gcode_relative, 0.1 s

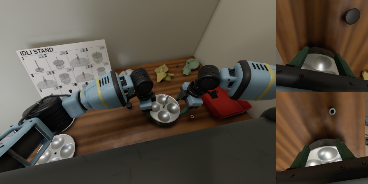R 382 -280 74, 3 18 -98, -99 12 0, 70. L 404 -113 71, -2 -17 -98, 99 -13 0, 72. Base. Camera 156 -14 563, 58 -12 -80, -20 -98 0

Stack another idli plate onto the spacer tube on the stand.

T1 G91 G1 X0.1 Y-1.2 Z-0.2 A0.0 B0.0 C0.0 S69.0
T2 G91 G1 X0.1 Y1.3 Z0.0 A0.0 B0.0 C0.0 S70.5
